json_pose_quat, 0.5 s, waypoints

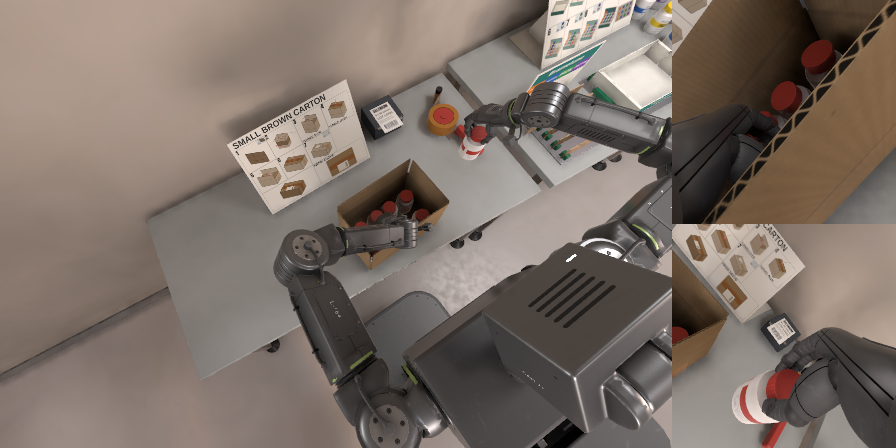R 435 -362 315, -6 -1 -100, 98 18 -6, 31, tips 13 18 104, 18 59 105, 3 64 106, -11 60 102, -23 58 92. L 393 -74 105, -18 3 -98, -97 16 18, 34, tips 14 -15 105, 18 -60 105, 3 -63 106, -11 -55 103, -24 -56 92. Base. Camera 202 167 1061, 31 -11 -95, -55 -83 -8
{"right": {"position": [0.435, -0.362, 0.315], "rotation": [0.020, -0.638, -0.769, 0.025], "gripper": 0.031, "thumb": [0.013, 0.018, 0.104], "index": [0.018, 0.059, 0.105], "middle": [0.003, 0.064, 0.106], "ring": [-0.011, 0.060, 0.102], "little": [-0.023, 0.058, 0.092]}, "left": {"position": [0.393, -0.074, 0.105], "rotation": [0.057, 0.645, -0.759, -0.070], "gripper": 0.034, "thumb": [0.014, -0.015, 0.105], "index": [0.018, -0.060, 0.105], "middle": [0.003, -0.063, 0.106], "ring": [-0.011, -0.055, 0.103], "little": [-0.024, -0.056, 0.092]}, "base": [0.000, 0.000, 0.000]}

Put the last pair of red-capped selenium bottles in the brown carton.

{"right": {"position": [0.436, -0.362, 0.315], "gripper": 0.016, "thumb": [0.014, 0.047, 0.094], "index": [0.017, 0.045, 0.101], "middle": [0.004, 0.053, 0.102], "ring": [-0.010, 0.055, 0.101]}, "left": {"position": [0.394, -0.073, 0.100], "rotation": [0.051, 0.646, -0.759, -0.060], "gripper": 0.046, "thumb": [0.012, -0.008, 0.105], "index": [0.018, -0.068, 0.106], "middle": [0.004, -0.070, 0.106], "ring": [-0.011, -0.065, 0.103], "little": [-0.024, -0.065, 0.092]}}
